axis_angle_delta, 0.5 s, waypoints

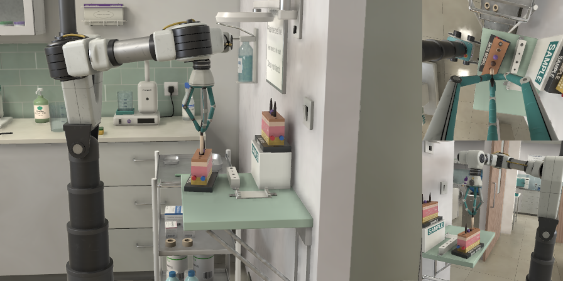R 398 58 206, 0 0 -100, 97 -23 0, 5, tips 0 -9 198, 7 4 199, -8 5 199. Base. Camera 518 -1808 611, -5 97 -23, 100 5 0

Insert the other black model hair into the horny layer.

position: -0.5 -0.2 -2.7; rotation: -0.68 -0.73 0.00 1.1; gripper: 0.0; thumb: 0.0 0.8 -0.3; index: -1.2 -0.6 -0.6; middle: 1.2 -0.6 -0.5
base: 0.0 0.0 0.0
